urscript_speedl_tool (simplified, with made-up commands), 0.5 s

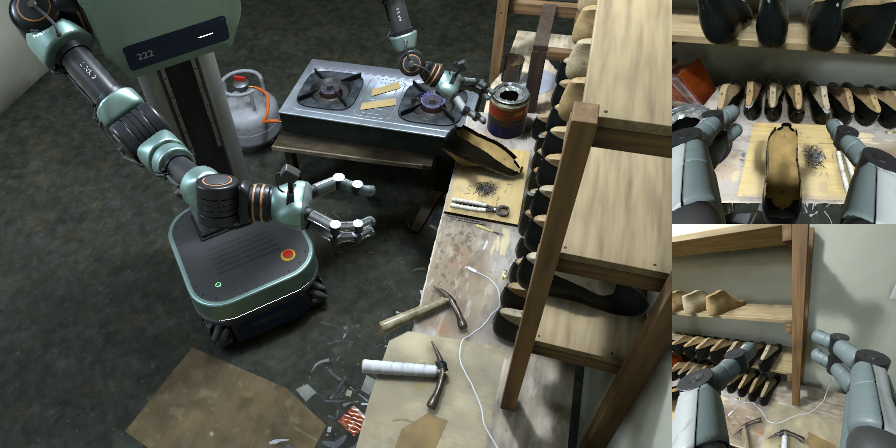R -22 697 647, 99 10 -6, -6 -2 -100, 60, tips 0 -39 145, 12 38 147, -12 38 146. L 303 1048 1321, 83 49 -27, -31 0 -95, 96, tips 0 57 146, 12 -56 147, -12 -56 147. Camera 1281, -7 75 66, 100 10 0

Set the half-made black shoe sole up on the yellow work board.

right: speedl(in_tool([0.003, 0.000, -0.001, 0.00, 0.00, 0.00]), a=5)
right: rq_move(133)
right: set_thumb([0.000, 0.000, 0.000])
right: set_index([0.000, 0.000, 0.000])
right: set_middle([0.000, 0.000, 0.000])
left: speedl(in_tool([0.004, 0.000, -0.002, 0.00, 0.00, 0.00]), a=5)
left: rq_move(61)
left: set_thumb([0.000, 0.000, 0.000])
left: set_index([0.000, 0.000, 0.000])
left: set_middle([0.000, 0.000, 0.000])
